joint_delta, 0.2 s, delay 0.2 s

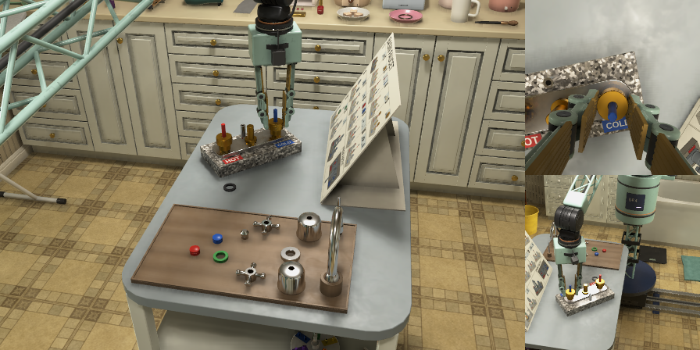R joints 10 73 45 0 62 -33, 1085 -189 91, 0 0 -100, 38 -92 0, 39. Torso joints 290. Base. Camera -140 -466 765, 80 21 -56, 23 -97 -3

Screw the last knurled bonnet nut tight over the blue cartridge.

R500499503500498628490 B500500500
